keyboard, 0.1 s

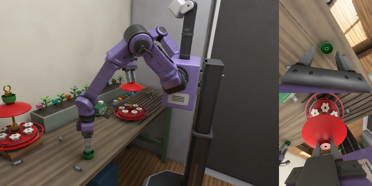R -34 323 1142, 21 94 -27, 73 4 69, 31. L -208 511 708, 0 100 1, 23 0 -97, 68. Base. Camera 1381, 2 33 94, 100 -5 0

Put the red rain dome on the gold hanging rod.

R> f2 s1 x10
